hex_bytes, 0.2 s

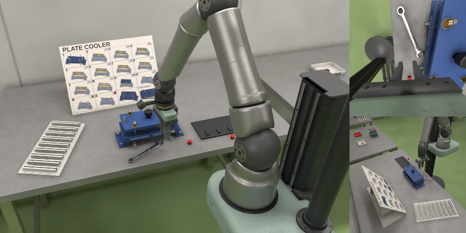R -25 772 998, 0 100 0, -42 0 91, 26. Camera 856, 1 57 82, 100 -2 0

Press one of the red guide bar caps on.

53B80280A7FE808A2FC34
